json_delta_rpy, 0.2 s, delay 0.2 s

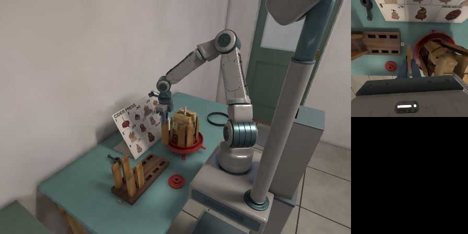R 485 -72 253, 0 0 -100, 10 -99 0, 11. Base. Camera -82 738 894, 45 -72 -53, -85 -53 1

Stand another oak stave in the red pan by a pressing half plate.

{"arm": {"position": {"x": -6.1, "y": -18.5, "z": -3.3}, "rotation": {"roll": -0.1, "pitch": 0.1, "yaw": -7.5}, "grip": 0.00}}
